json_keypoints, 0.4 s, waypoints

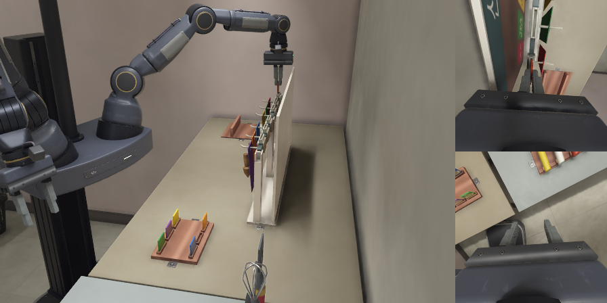R 366 -369 222, 25 0 -97, 1 -100 0, 54. L 406 676 306, 3 1 -100, -93 -37 -3, 4. Base. Camera 1155 -794 717, -51 76 -40, 83 56 0
{"right": {"points": [335.4, -368.9, 338.5, 365.5, -331.9, 222.3, 366.2, -405.9, 222.5]}, "left": {"points": [402.4, 675.0, 426.4, 395.2, 671.7, 306.1, 417.4, 680.5, 306.9]}, "base": [0.0, 0.0, 0.000]}

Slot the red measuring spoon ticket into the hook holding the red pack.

{"right": {"points": [335.6, -369.1, 338.4, 365.7, -332.0, 222.3, 366.4, -406.0, 222.4]}, "left": {"points": [402.6, 673.7, 420.4, 395.0, 671.4, 300.0, 418.5, 681.0, 301.0]}, "base": [0.0, -0.1, 0.000]}
